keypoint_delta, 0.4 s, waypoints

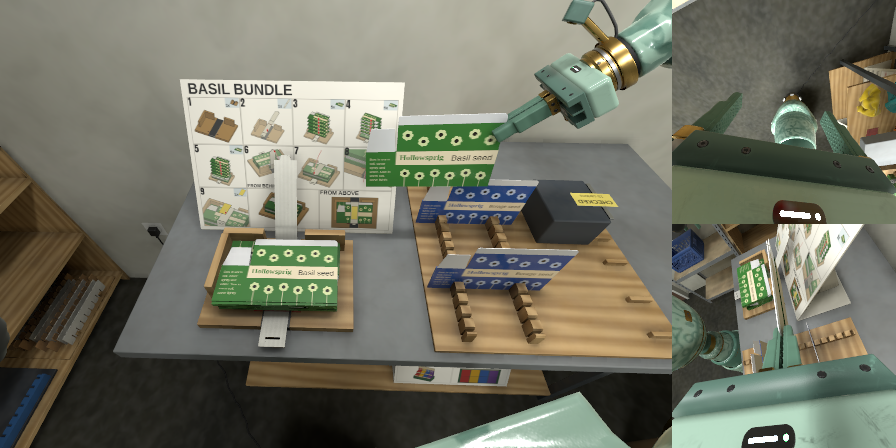R 252 272 413, -74 67 -1, 10 13 99, 2. L -630 437 13, 6 100 -4, 55 0 84, 110. Base. Head -15 50. Camera 538, 0 77 64, 100 0 0

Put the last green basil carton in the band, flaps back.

R388474490527520468536531452 L500501500 B500500500 E501500
